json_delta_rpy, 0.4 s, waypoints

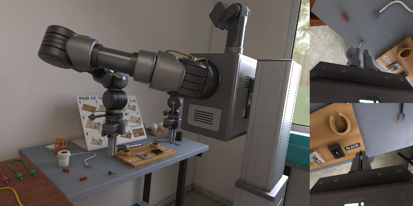R 369 -104 74, 0 -1 -100, -9 -100 1, 7. L 360 296 96, 0 0 -100, 52 -85 0, 13. Base. Camera -284 787 403, 66 -74 -12, -73 -67 9

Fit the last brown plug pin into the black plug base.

{"right": {"position": {"x": 0.3, "y": 85.5, "z": -4.5}, "rotation": {"roll": 0.6, "pitch": 0.0, "yaw": 3.2}, "grip": 0.00}, "left": {"position": {"x": -0.1, "y": -0.1, "z": -0.5}}}
